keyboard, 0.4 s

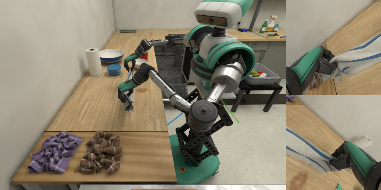R -105 495 1032, -10 99 0, -99 -10 -5, 0, tips 15 35 125, 20 50 125, 5 49 126, -12 47 122, -28 84 109. L -105 502 689, -11 99 0, 99 11 0, 0, tips 20 -44 121, 22 -60 124, 6 -49 126, -13 -49 122, -27 -51 109. Base. Camera 1557, -1 57 82, 100 1 0

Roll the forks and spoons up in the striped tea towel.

R> d2 f20 j4 L> d1 f20 j4
